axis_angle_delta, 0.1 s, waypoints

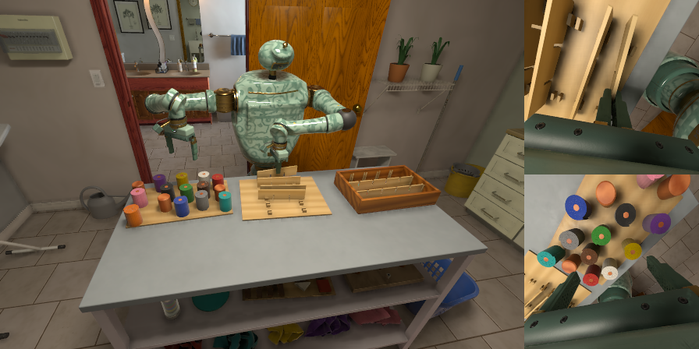R 371 -451 1032, -1 0 -100, -65 -76 1, 110. L 354 -36 888, 0 0 -100, -100 -6 0, 4. Base. Camera 1300 -377 1492, -82 23 -53, 25 97 2

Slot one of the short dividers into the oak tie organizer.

right position: 0.0 -0.1 0.0; rotation: 0.34 -0.03 -0.94 0.9
left position: 0.0 0.0 4.2; rotation: -0.68 0.02 0.73 0.2; gripper: 0.0
base: 0.0 0.0 0.0
